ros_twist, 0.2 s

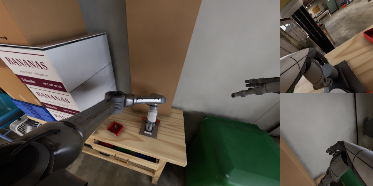R 571 -253 564, 53 60 -60, 77 -64 4, 104, tips 9 -10 133, 25 112 135, 7 113 135, -11 113 131. L 599 109 84, -1 0 -100, 99 14 -1, 42, tips 14 -20 134, 26 -78 135, 6 -78 135, -11 -47 60. Camera 138 27 789, 74 26 -62, 33 -94 0

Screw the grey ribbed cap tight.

right_twist: {linear: {x: 0.000, y: 0.000, z: 0.000}, angular: {x: 0.00, y: 0.00, z: 0.00}}
right_gripper: {position: 0.104}
right_thumb: {thumb_x: 0.000, thumb_y: 0.000, thumb_z: 0.000}
right_index: {index_x: 0.000, index_y: 0.000, index_z: 0.000}
right_middle: {middle_x: 0.000, middle_y: 0.000, middle_z: 0.000}
right_ring: {ring_x: 0.000, ring_y: 0.000, ring_z: 0.000}
left_twist: {linear: {x: -0.001, y: 0.000, z: 0.000}, angular: {x: 0.00, y: 0.00, z: 0.00}}
left_gripper: {position: 0.027}
left_thumb: {thumb_x: -0.005, thumb_y: 0.052, thumb_z: 0.023}
left_index: {index_x: 0.003, index_y: -0.031, index_z: 0.009}
left_middle: {middle_x: 0.003, middle_y: -0.026, middle_z: 0.009}
left_ring: {ring_x: 0.000, ring_y: 0.000, ring_z: 0.000}
